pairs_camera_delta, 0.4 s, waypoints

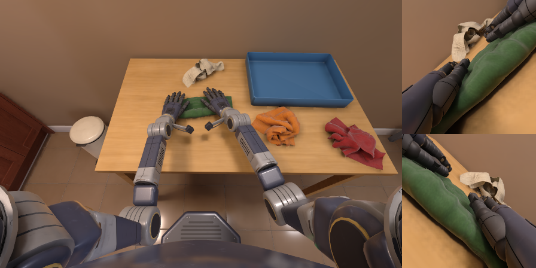R 57 -109 866, -13 16 98, -34 -93 11, 31, tips 56 104 74, 27 143 97, 5 156 99, -18 145 97, -40 123 85. L -105 -89 854, 5 14 99, -14 98 -13, 29, tips 56 -104 74, 26 -143 97, 4 -153 102, -18 -145 97, -40 -123 85. Base. Head 0 60. Camera 1521, 0 -50 -87

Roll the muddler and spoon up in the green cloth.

R: position x=-1 y=-13 z=+9 rotation rx=+0.1 ry=+0.0 rz=+0.0 grip=-1 thumb thumb_x=+0 thumb_y=+0 thumb_z=+0 index index_x=+0 index_y=-1 index_z=+1 middle middle_x=+0 middle_y=+1 middle_z=-1 ring ring_x=+0 ring_y=+0 ring_z=+0 little little_x=+0 little_y=-1 little_z=+0 | L: position x=-2 y=-14 z=+8 rotation rx=+0.1 ry=+0.0 rz=+0.0 grip=+1 index index_x=+0 index_y=+0 index_z=+0 middle middle_x=+0 middle_y=+0 middle_z=+0 little little_x=+0 little_y=+0 little_z=+0 | base forward=+0 left=+0 turn_left=+0.0
